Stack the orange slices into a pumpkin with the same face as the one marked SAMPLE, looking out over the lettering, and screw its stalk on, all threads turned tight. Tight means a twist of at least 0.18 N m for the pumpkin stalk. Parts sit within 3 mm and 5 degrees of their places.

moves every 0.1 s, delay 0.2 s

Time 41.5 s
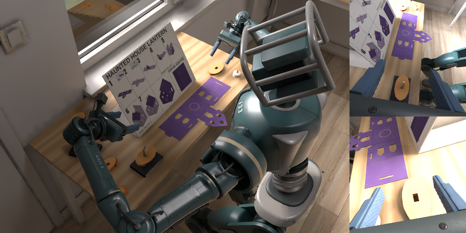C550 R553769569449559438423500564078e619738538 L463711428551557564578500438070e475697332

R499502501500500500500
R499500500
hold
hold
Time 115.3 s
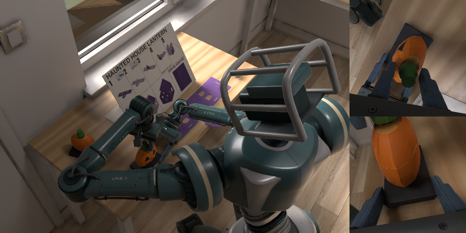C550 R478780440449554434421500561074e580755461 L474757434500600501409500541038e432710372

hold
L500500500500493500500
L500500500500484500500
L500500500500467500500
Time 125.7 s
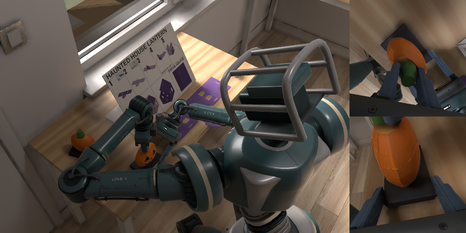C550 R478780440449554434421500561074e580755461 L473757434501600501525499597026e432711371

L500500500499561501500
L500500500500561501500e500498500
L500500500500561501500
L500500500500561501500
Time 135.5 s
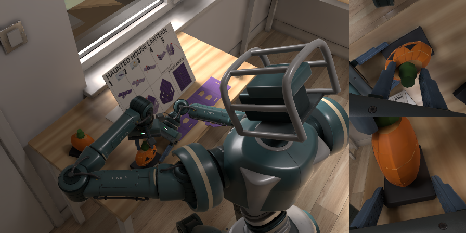C550 R478780440449554434421500561074e580755461 L473757434500600500407500464038e432710372

L500499500500438500500e500498501
L500500500500438500500
L500500500501438499500
L500500500501439499500
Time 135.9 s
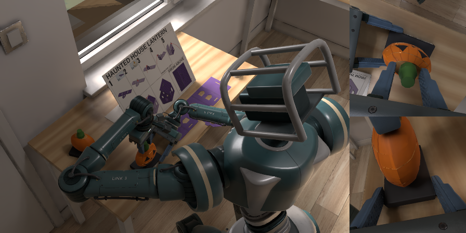C550 R478780440449554434421500561074e580755461 L473757434500600500469500405038e432710372

L500500500500439500500
L500500500500438500500
L500500500500438500500e500499501
L500500500501438500500
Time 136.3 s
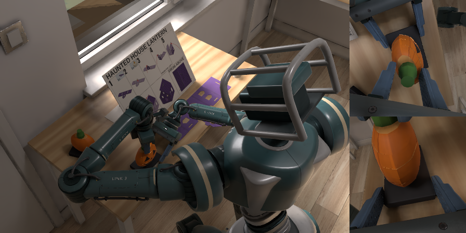C550 R478780440449554434421500561074e580755461 L473758434500600500554500416038e432711372

L500500500501438500500
L500500500500438499500
L500500500500438499500
L500500500500438500500e499498499
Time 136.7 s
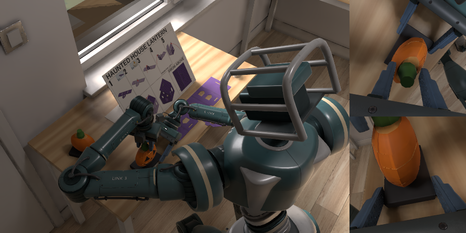C550 R478780440449554434421500561074e580755461 L473758434500600500599500489038e432711372

L500500500500439500500
L500499500500439500500
L500500500500438500500
L500500500501438500500
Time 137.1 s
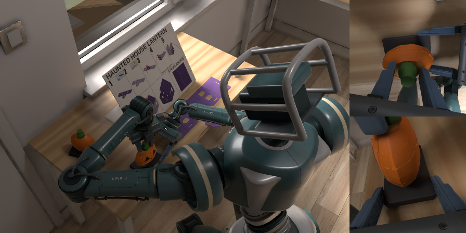C550 R478780440449554434421500561074e580755461 L473757434500600500571500570038e432711372

L500500500501438500500
L500500500500441499483
L500500500500458499500e500499500
L500500500500477500500
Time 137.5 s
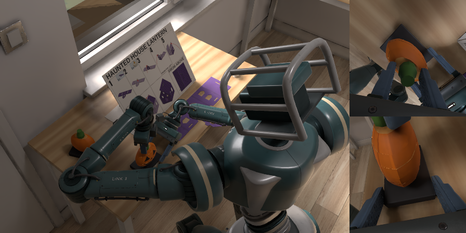C550 R478780440449554434421500561074e580755461 L473757434500600500491500600038e432712372

L500500500500491500500
hold
hold
L500500500500510500490
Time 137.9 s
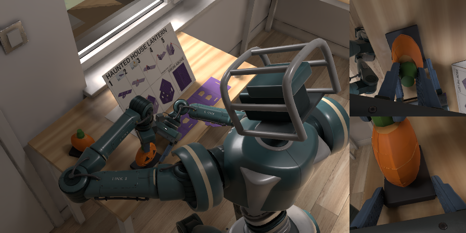C550 R478780440449554434421500561074e580755461 L473757434500600500461500592027e432712372

L500500500500522500500
L500500500500537500500
L500500500500548501500
L500500500500554501500
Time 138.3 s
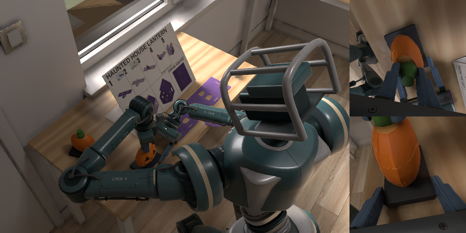C550 R478780440449554434421500561074e580755461 L473757434501600500481500598026e432712372

L500500500500556501500e500497501
L500500500500557500500
L500500500500557500500
L500500500500557500500
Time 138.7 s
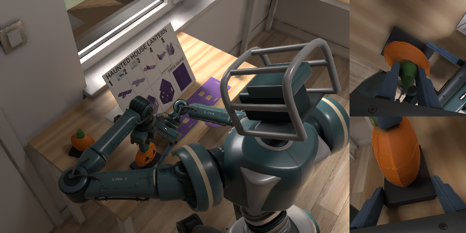C550 R478780440449554434421500561074e580755461 L473757434500600500555500584026e432711371

L500500500500556501500
L500500501500556501500
L500500501500556501500
L501500500500557501500e500498501
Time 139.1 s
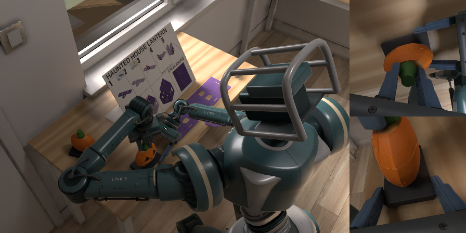C550 R478780440448554434421500561074e580755461 L473757434501600501598499518026e432711371

L500500500500557501500
L500500500500557501500
L500500501500556501500
L501500501500556501500
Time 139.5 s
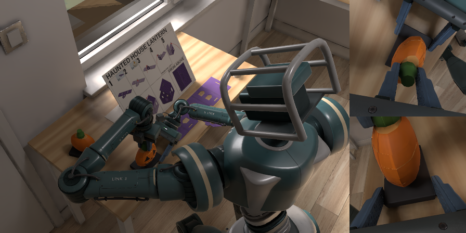C550 R478780440448554434421499561074e580755461 L473757434501600500581500441026e432711371

L501500501500556501500e499496501
L501500500500557501500
L501500500500557500500
L501500500500557500500
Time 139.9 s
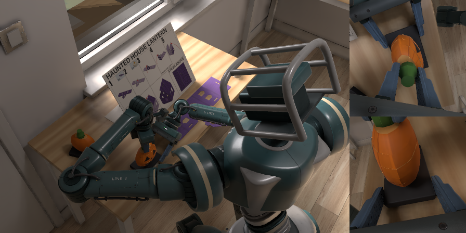C550 R478780440448554434421500561074e580755461 L473758434500600500513500401026e432710372

L501500500500555500500
L501500500500548500500
L501500500500538500500
L501500500500528500500
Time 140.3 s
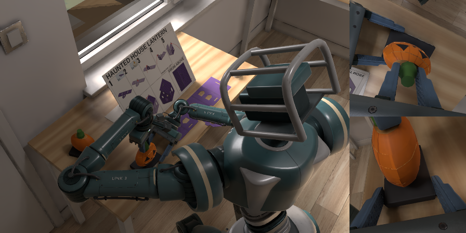C550 R478780440449554434421500561074e580755461 L473758434500600500439500421026e432710372

L501500500500521500500
L501500500500516500500
L500500500500512500500
hold
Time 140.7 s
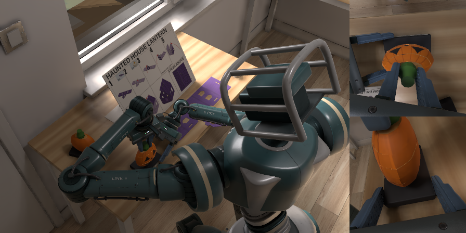C550 R478780440448554434421500561074e580755461 L473758434500600500414500449026e432710372

hold
L500500501500501500500
hold
L501500500500501500518
hold
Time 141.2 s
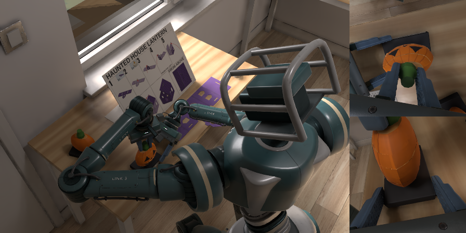C550 R478780440448554434421500562074e580755461 L473758434500600500410500456026e432710372

L500500500
hold
hold
hold
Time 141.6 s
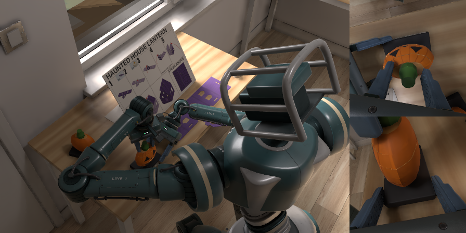C550 R478780440448554434421500561074e580755461 L474758434500600500410500456044e432710372

R500500500500499500523 L500495500500500500506
L500489500
L500479500
L500472500
L500468500e499486504
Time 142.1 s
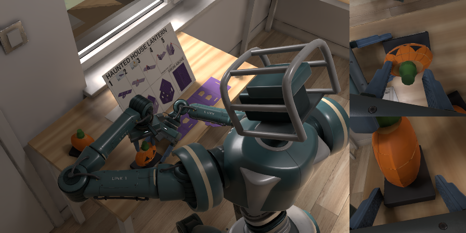C550 R478780440449554434421500561093e579755461 L473754434500600500410500456050e432709372

L500469500e499488505
R503498503 L500476500e500492506
R506495507 L500485500e500496504
R510490514 L500492500
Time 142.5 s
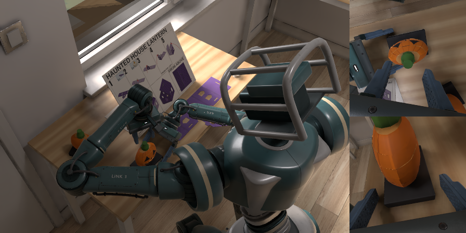C550 R478780440449554433421500561097e580755462 L473742434500600500410500456050e432705374

R514486519
R517484524
R518482526
R518483525
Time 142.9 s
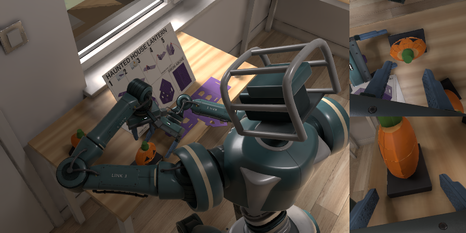C550 R483775446449554434421500561097e584754466 L473739434500600500410500456050e432704375

R517484522
R513489516
R507492510
R503497504
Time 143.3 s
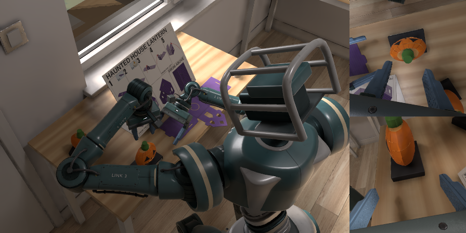C550 R490768456449555434421500561097e589751471 L473739434500600500410500456050e432704375

R501499501
hold
hold
hold
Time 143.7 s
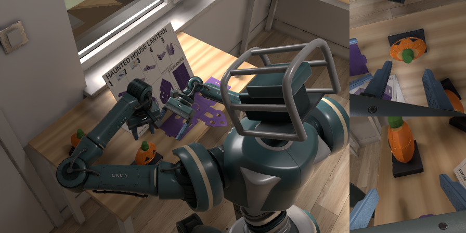C550 R492767458449555433421500561097e590751472 L473739434500600500410500456050e432704375

hold
hold
hold
hold
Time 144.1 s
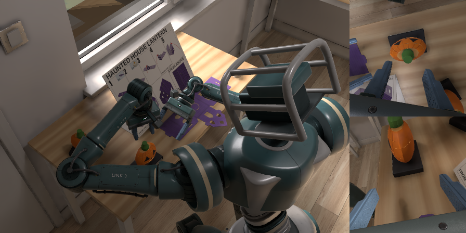C550 R492767458449555434421500561097e590751472 L473739434500600500410500456050e432704375

hold
hold
hold
hold
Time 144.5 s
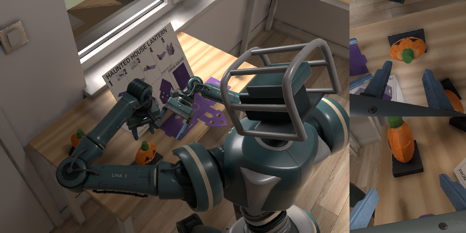C550 R492767458449555434421500561097e590751472 L473739434500600500410500456050e432704375

done
